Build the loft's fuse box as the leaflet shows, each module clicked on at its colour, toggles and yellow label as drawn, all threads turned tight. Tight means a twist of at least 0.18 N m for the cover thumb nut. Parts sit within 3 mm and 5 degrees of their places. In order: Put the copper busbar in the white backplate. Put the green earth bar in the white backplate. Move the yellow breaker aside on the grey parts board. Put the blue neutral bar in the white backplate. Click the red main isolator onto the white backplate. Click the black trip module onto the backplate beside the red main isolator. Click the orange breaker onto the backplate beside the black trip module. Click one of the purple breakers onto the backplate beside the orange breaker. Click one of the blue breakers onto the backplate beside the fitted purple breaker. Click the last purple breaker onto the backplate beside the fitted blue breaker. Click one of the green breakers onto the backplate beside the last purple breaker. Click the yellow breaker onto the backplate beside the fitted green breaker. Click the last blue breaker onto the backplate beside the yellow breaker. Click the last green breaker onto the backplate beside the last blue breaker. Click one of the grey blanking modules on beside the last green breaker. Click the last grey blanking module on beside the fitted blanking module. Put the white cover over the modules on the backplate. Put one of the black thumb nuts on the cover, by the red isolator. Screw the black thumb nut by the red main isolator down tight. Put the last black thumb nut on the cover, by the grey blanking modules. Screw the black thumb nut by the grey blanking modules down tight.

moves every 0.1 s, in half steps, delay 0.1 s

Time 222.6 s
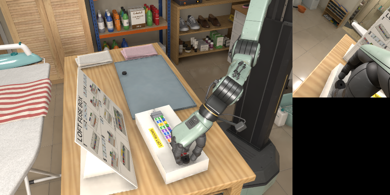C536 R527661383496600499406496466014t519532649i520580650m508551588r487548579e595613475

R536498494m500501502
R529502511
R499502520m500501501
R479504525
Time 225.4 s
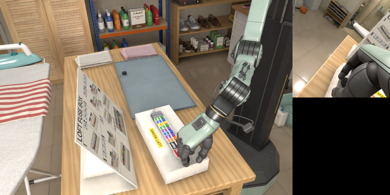C536 R532661383496600498406496466013t521535649i521580651m508552590r487548580e597614475

R477506531t499498500i499499499
R471504531
R461502516i498494498
R468498491
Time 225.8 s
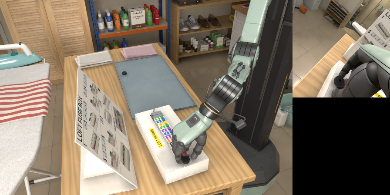C536 R527662387496600499406496465016t520533649i520582650m508552590r487548580e596617478

R493500470i500498500
R504500464i500500501
R498496462t503505499
R513494479t503507499
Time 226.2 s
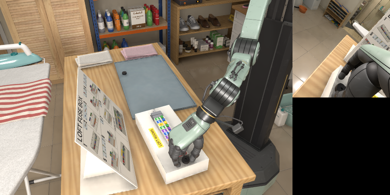C536 R525661381497600499406497466020t518527649i520580650m508552590r487548580e593611474

R548496508t502507499
R551502526t501502500
R515502525t500499500
R485504525
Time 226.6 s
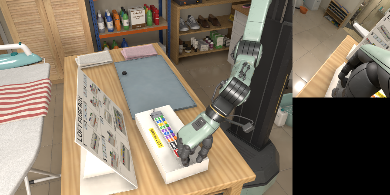C536 R532661383496600498406496466013t520534648i521581651m508552590r487548580e597614475

R477506531t499499500i499499499
R471504531
R463502516i498494498
R468498491i500494498
